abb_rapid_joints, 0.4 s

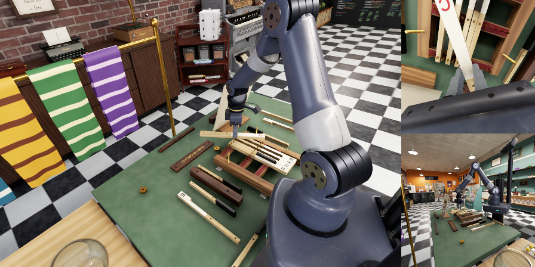R joints 49 43 94 0 43 122, 343 -329 128, 0 1 -100, -15 99 1, 21. Torso joints 575. Base. Camera 224 410 712, 28 -74 -61, -95 -31 -6
MoveAbsJ [49.4,43.0,93.9,0.4,43.3,121.8], vmax, fine, tool0;
g_MoveTo 21.2;
Set_torso [575.4];
Set_base [0.0,0.0,0.0];

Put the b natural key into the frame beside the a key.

MoveAbsJ [63.8,37.0,101.6,-0.1,41.6,130.9], vmax, fine, tool0;
g_MoveTo 0.0;
Set_base [-0.1,0.0,0.0];
